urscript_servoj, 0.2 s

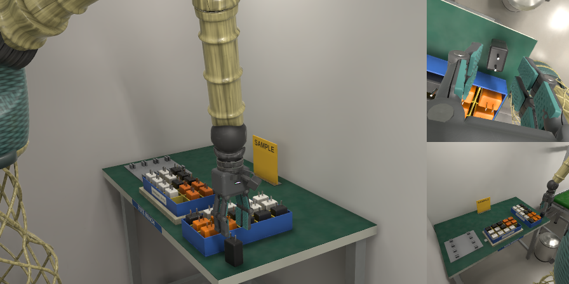R joints 152 60 -34 121 -96 -22 -41, 373 -619 111, -1 0 -100, -96 28 1, 52. Torso joints 845. Base. Camera -500 -1354 674, 71 64 -29, 66 -75 -5
servoj([2.6532, 1.0502, -0.6020, 2.1086, -1.6771, -0.3816, -0.7168])
rq_move(138)
set_torso([0.845])
set_base([0.000, 0.000, 0.0000])

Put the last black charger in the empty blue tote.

servoj([2.5958, 1.0897, -0.5561, 2.0841, -1.7395, -0.3896, -0.7293])
set_base([0.000, 0.000, -0.0003])
